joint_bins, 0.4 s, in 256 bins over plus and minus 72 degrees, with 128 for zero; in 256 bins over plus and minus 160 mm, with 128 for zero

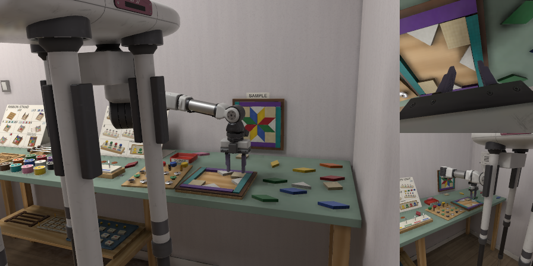R joints -23 92 100 120 93 81 83, 576 -247 67, -1 0 -100, 1 -100 0, 50. Torso joints 667. Base. Camera -584 -583 479, 90 38 -21, 38 -93 -4

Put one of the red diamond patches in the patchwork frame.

128 129 124 128 126 131 128 116 128 128 128 128
